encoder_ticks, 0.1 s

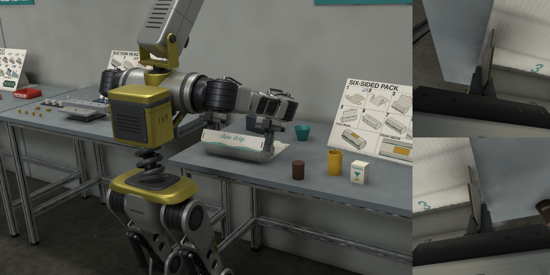R joints 68 17 -75 55 82 -103 36, 483 -141 855, -38 -1 -92, 1 -100 0, 2. L joints 66 17 -72 56 79 -104 38, 481 133 853, -38 -1 -92, 1 -100 1, 1. Torso joints 431. Base. Camera -1109 -975 1545, 77 54 -33, 56 -83 -6
2825,2245,1192,2673,2978,876,2458,2,2804,2240,1231,2684,2951,868,2482,1,431,0,0,2048

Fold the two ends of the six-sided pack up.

2820,2263,1192,2717,2966,892,2480,0,2796,2259,1231,2726,2942,882,2502,0,431,0,0,2048
